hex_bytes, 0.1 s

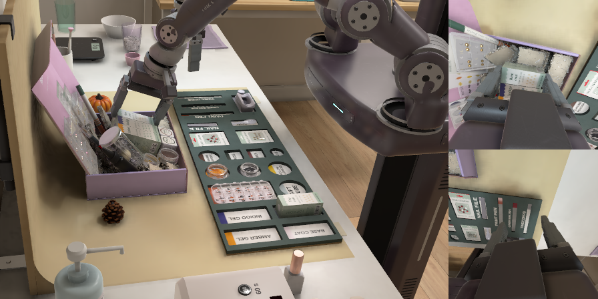R -51 546 1305, 0 100 0, -53 0 85, 73. L -146 591 1075, -36 93 4, 91 34 23, 86. Base. Camera 674, 5 52 85, 100 -9 0

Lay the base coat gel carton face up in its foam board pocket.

80080080080080080037F80D7FF7C48008008001EE800800800
